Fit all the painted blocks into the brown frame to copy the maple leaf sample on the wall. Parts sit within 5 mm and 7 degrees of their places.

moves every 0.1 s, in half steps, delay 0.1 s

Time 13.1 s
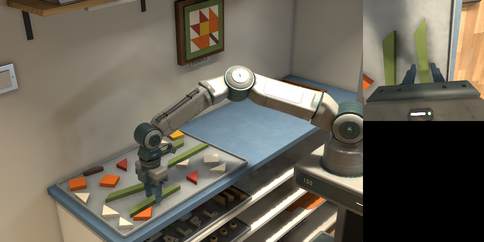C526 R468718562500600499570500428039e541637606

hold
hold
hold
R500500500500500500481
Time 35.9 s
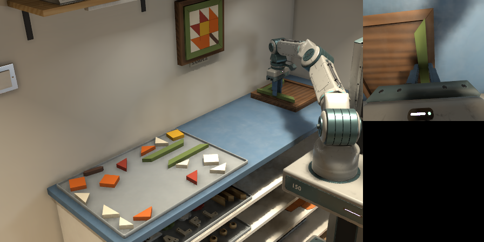C526 R602712754501600499428500430025e624644669

R498514498
hold
hold
R500500500
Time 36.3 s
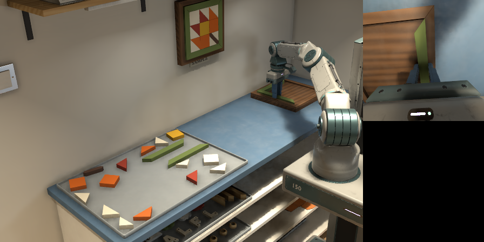C526 R602714753501600500428500430025e624644669

hold
hold
R500500500500500498515
hold
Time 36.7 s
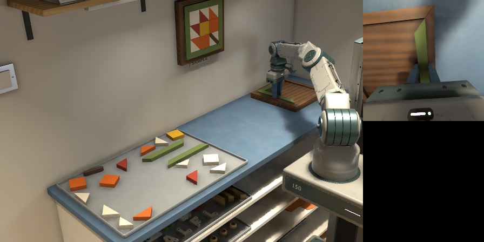C526 R602714754501600499428500430039e624644669

hold
hold
R500498498
R498484498
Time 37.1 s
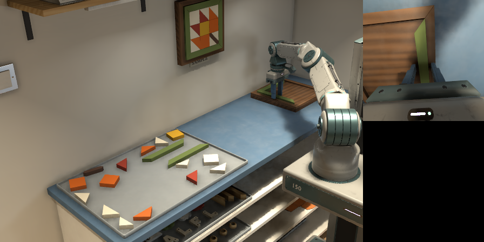C526 R602714754501600499428501430040e624644669

R493468495e508486497
R470462474500496500500e512454486
R444468448500492500500e509424478
R416480424500484500500e500410470
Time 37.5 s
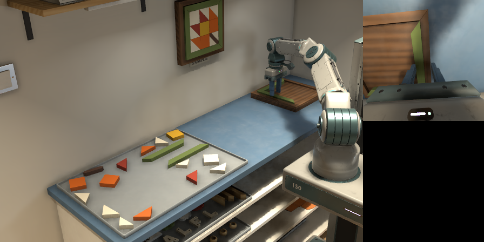C526 R594707747502600500431501427040e625636667

R400492412500478502500e498424472
R395500405498470502500e496442476
R392500403498466500500e498464484
R390500403500462500500e495480491
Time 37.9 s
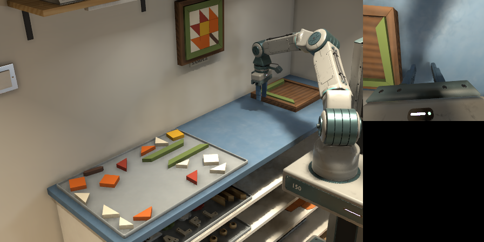C526 R573707727502600500448501414040e625623662

R390500403500460502500
R393498405498456502500
R391498405498454500500
R391502405498454500500
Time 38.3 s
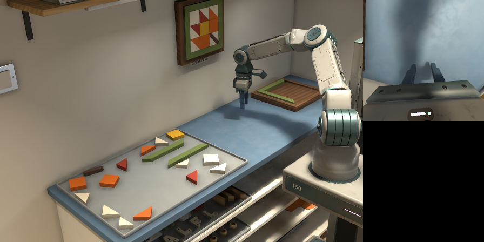C526 R553707710501600500473500404040e619620660

R392502403498452500500
R392500403500452502500
R392500403500452502500
R393500405498452500500
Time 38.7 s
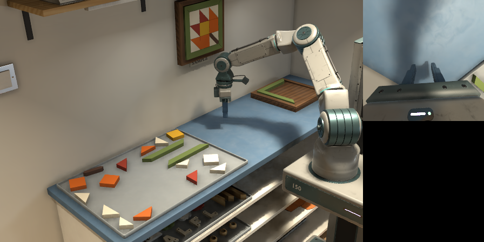C526 R529707688501600500511500401040e608619659

R393502405498452500500
R391502405500454500500
R392502403500456502500
R393500405498458502500
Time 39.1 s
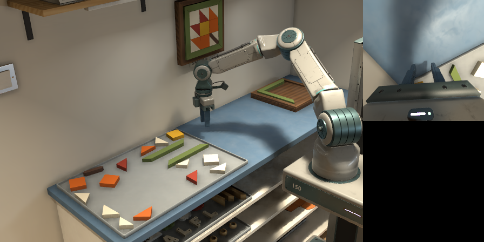C526 R509707671501600500539500408040e591622657

R393502405498460500500
R393502405500464500500
R393502405500468500500e402522456
R409500419500474502500e414512452
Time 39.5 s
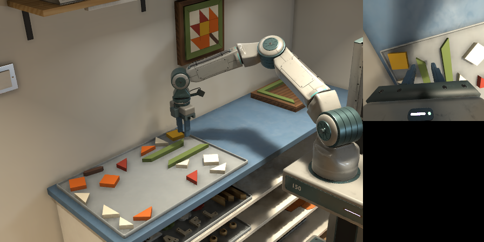C526 R485708649501600499563499422040e572627651

R425500432500480502500e429512456
R449500455500488502500
R467500471500494500500
R486500488
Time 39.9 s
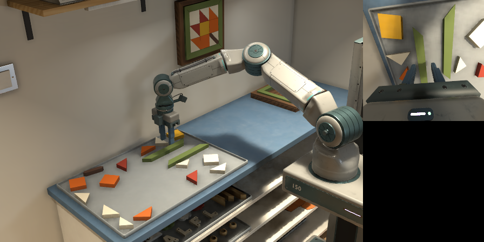C526 R475708640501600500569499428040e561630644

R495500495
hold
hold
R499512504
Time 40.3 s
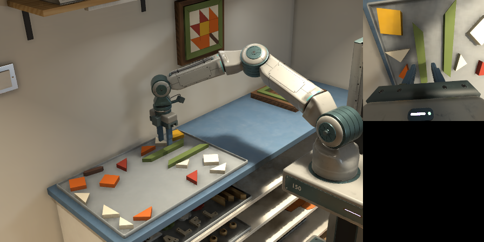C526 R475708640501600500569499428040e560630643

R497524509500498502500
R499538508
R501542504
R500534502
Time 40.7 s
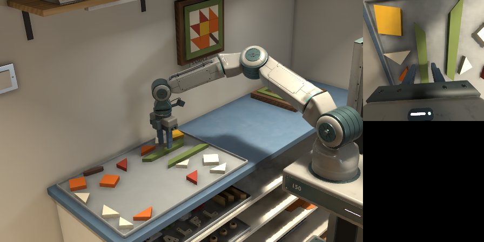C526 R475714641500600500570500428040e560633644

R500522500
hold
hold
hold
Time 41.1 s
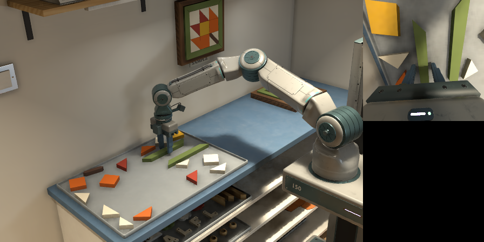C526 R475717641500600500570500428040e559635645

hold
hold
R500500500500500500481
hold
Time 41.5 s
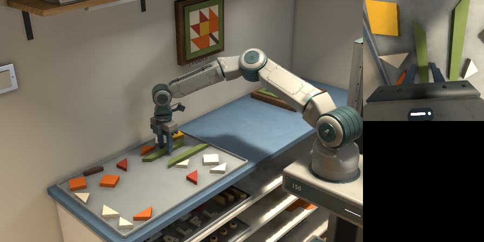C526 R475717641500600500570500428026e559635645

hold
hold
R500492500
R500476500
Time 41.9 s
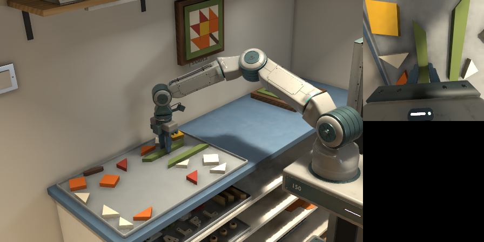C526 R475717641500600500570500428025e559635645

R511456506500504500500
R531440518500512500500
R562444533500534500500
R594464547500562500500
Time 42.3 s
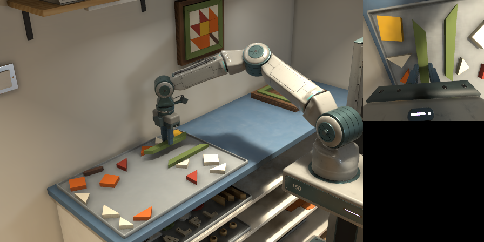C526 R483706646500600500557500418025e566627646

R610486556500584500500
R609496554498596500500
R600498550498598498500e573442501
R594500547500598498500
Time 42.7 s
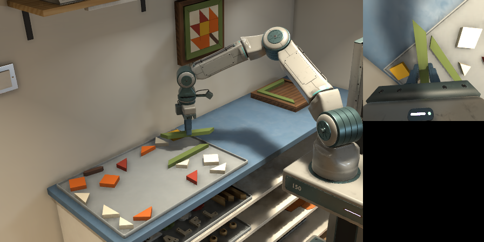C526 R502705656499600500503500400025e584614650

R587500544500598498500
R583500542500598498500
R581498542500598500500e556468494
R583498542500598500500e558474497
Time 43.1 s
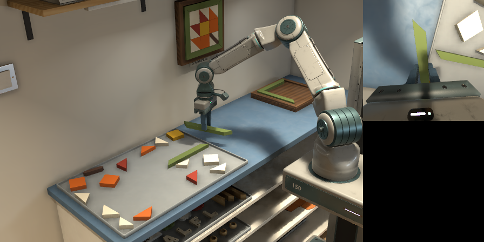C526 R521705666499600500431500427025e595605647

R585500542500598500500e563484503
R583500542500598498500e557484500
R583500542500598498500e559488499
R586498546500598500500e561488499
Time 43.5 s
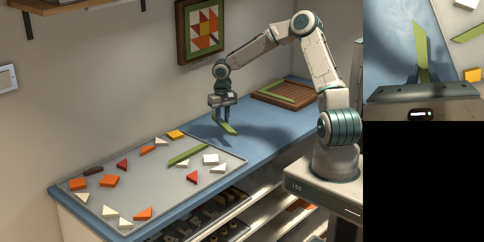C526 R539705674500600500401500488025e608602647

R592500547500598500500e564490496
R599500552500598500500e564488495
R600500550500590498500e562492493
R596500548500576498500e551488488
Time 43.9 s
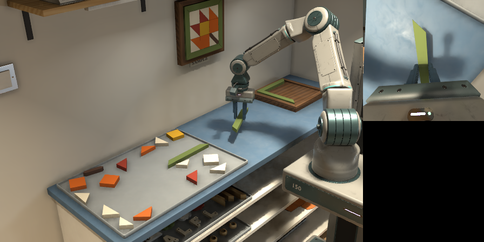C526 R559705685500600500414500552025e621600646

R581502540500558498500e526482482
R557500530500538500500e507482481
R533498517500520500500
R515498508500508500500
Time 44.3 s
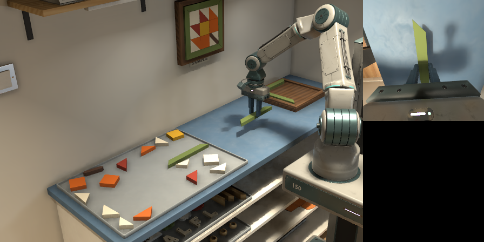C526 R569705690500600499429500570025e624597643

hold
hold
hold
hold
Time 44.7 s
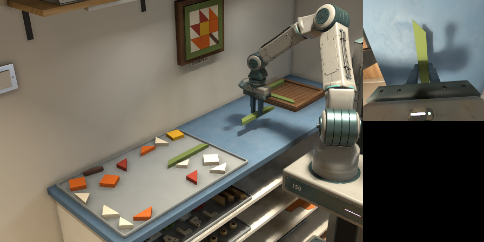C526 R569705690500600499430500571025e625597643

Re480488491
Re470482486
hold
hold
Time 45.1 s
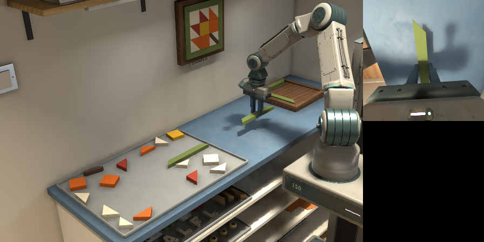C526 R569705690500600499430500571025e621595642

hold
R500500500
hold
hold
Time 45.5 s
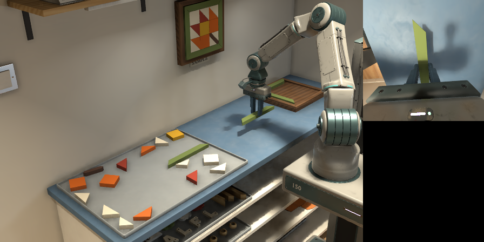C526 R569705690500600499430500571025e621595642

B498500500
B492500500
B482500501
B470500501
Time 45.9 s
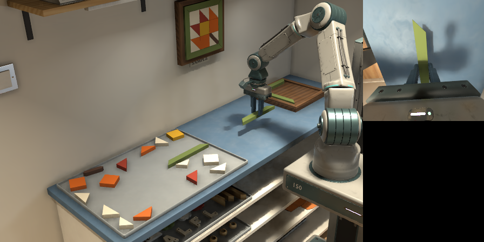C526 R571705692500600500429500571025e623595644

B459500500
B450500500
B442500500
B436500500
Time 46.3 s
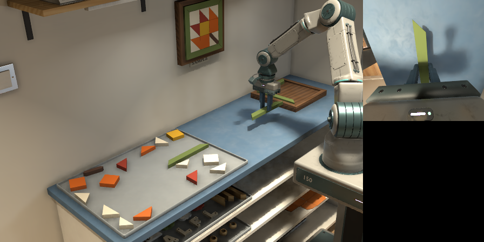C526 R587705708500600500429500571025e637595657

B431500500
B429500500
B428500500
B430500500
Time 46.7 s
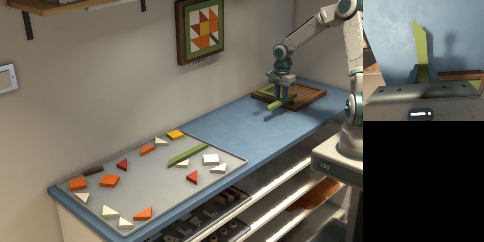C526 R608705728500600499429500571025e657595677

B433500501
B438500501
B445500501
B454500500
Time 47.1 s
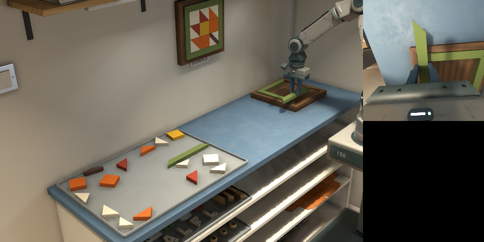C526 R626705745500600499429500571025e676595695

B463500500
B473500500
B485500500
hold
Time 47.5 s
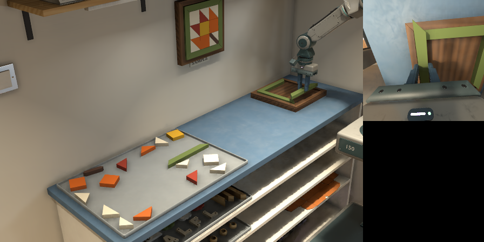C526 R633705752499600499429500571025e684595703

hold
hold
hold
R511510504e513508508
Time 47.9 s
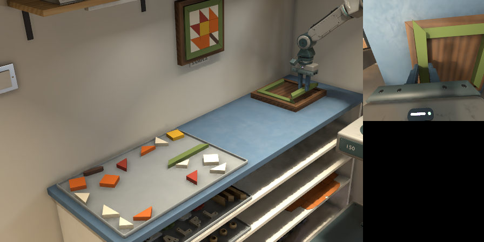C526 R632705752500600499429500571025e684595703

R519518507500502502500
R521520507498502502500
R513514504
hold
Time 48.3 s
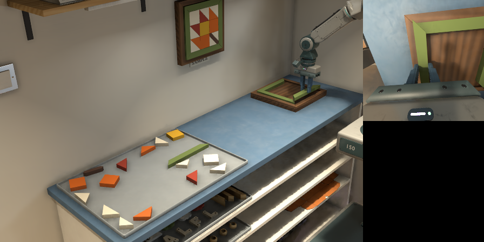C526 R636709753499600499430500571025e687597705

R502502502
hold
hold
R502502500
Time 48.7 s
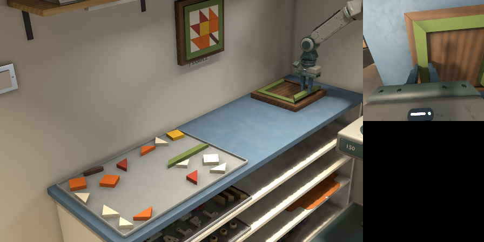C526 R636709753499600499430500571025e687597705

R502504500
R502510502500502502500
R500514500
R502520498500500500500
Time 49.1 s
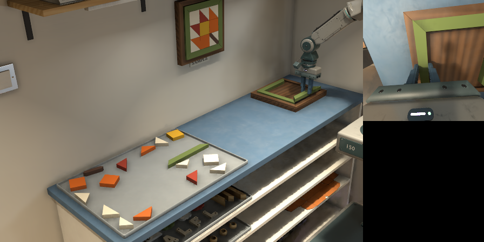C526 R636711753498600499431499572025e688598706

R502522498
R500516498
hold
hold
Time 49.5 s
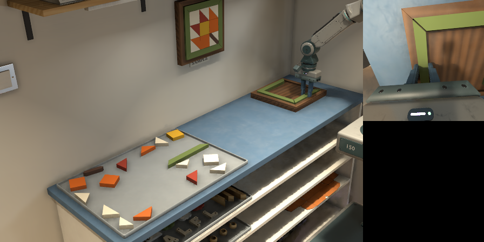C526 R636714753498600499430499572025e687599707

R500500500
R500500500500500500514
hold
hold
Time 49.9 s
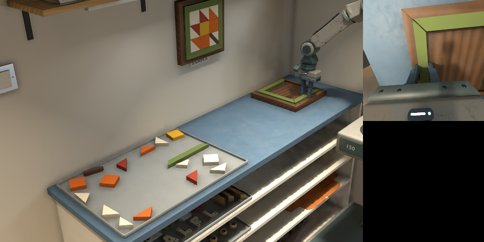C526 R636714753498600499430499572039e687599707

hold
R500498500
R500484500
R495470495
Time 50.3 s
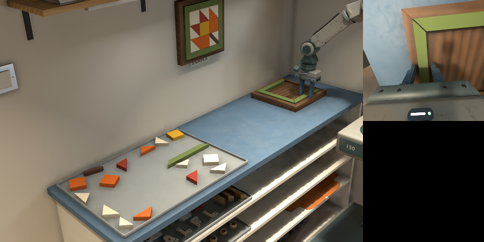C526 R636713753498600499430500572039e687599707

R472464476e502484484
R447470453e501492492
R419480433e497506505
R405490421e475506508
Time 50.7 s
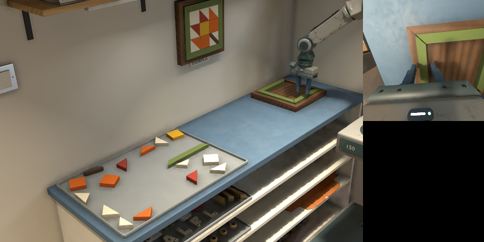C526 R624707743498600499430499572039e687597705

R398498414e446500502
R396500412e428494495
R396502412e422496491
R398502412500500500500e422500489
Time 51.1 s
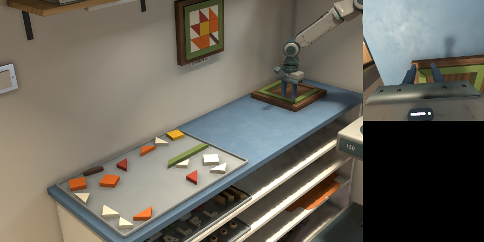C526 R603707725499600499430500572039e674597705

R398502412e419506488
R398500414e417510486
R396500414500500500500e415512484
R396500414e414516482
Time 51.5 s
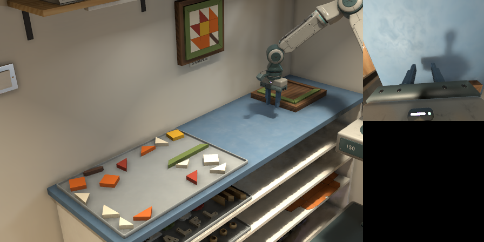C526 R582707707499600499430500572039e657598702

R396500412502500500500e414520478
R398500412e413524475
R398502412
R398502414
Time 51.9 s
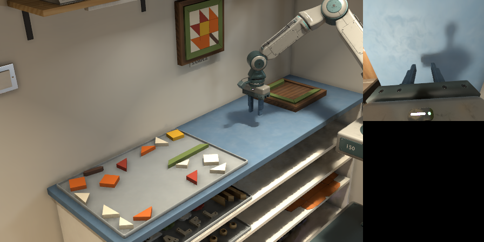C526 R564707691500600500430500572039e639603697

R396502414
R396500412500500500500
R396500412
R398500412
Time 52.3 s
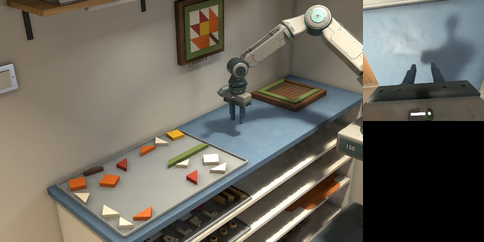C526 R543707673500600500430500572039e621611688

R398502414
R398502414
R408502423
R421502433
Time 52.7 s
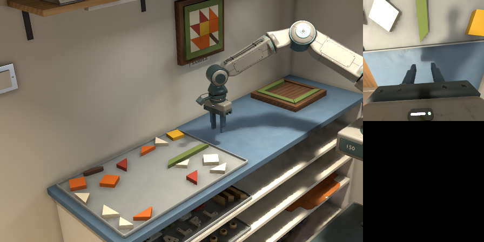C526 R521707654500600500430501572039e605623675

R444500452
R463500467
R482500485502500500500
R491500495
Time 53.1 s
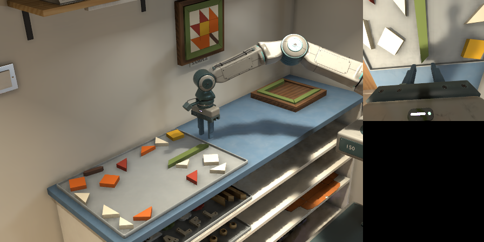C526 R514708648500600500430500572039e598630667

hold
hold
hold
hold
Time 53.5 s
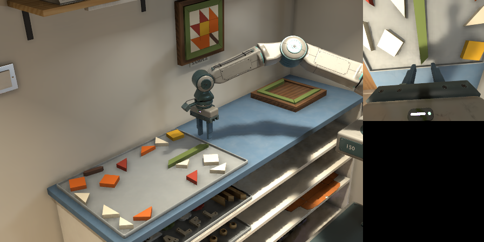C526 R514708649500600500430500572039e598631666

B504500500
B516500500
B533500499
B547500499
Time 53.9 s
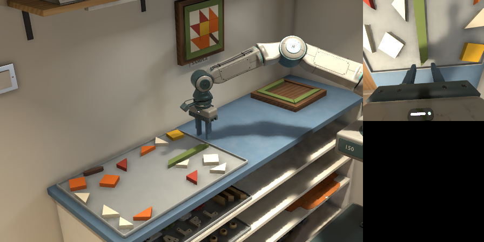C526 R509707645500600500430500572039e593631662

B552500499
B547500499
B536500498
B519500499
